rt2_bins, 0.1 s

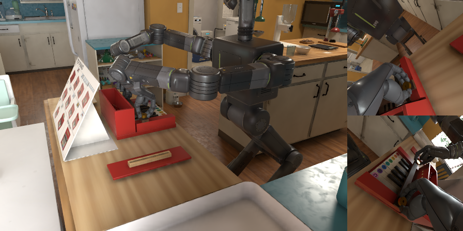R 483 -260 954, 14 -9 -99, 1 100 -9, 17, tips 12 29 124, 24 62 125, 6 61 124, -10 41 58, -21 40 53. L 485 -23 953, 10 -13 -99, 99 10 9, 17, tips 16 -31 124, 24 -62 124, 6 -63 125, -10 -40 59, -21 -39 53. Base. Camera 835 928 1416, -41 -81 -42, -89 45 1

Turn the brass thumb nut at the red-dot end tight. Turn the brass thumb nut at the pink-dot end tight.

0 128 128 128 128 128 128 246 128 125 129 128 130 128 128 129 128 128 129 127 128 128 128 128 128 128 128 128 128 250 128 129 129 128 128 128 128 127 128 128 128 128 128 128 128 128 128 128
